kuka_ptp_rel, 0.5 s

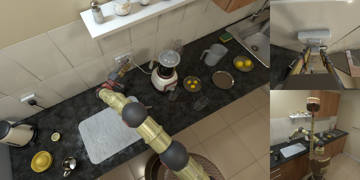R joints -32 66 -2 71 82 -84 -133, 853 191 189, 67 -74 2, -2 1 100, 38. Torso joints 287. Base. Camera 226 237 1062, 42 -5 -90, -23 -97 -5

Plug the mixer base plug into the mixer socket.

PTP_REL {A1 0.08, A2 -3.06, A3 0.83, A4 3.83, A5 -0.65, A6 2.29, A7 1.36}
GRIP(0.0)
SET_base({forward -0.3, left 0.0, turn_left 0.00})
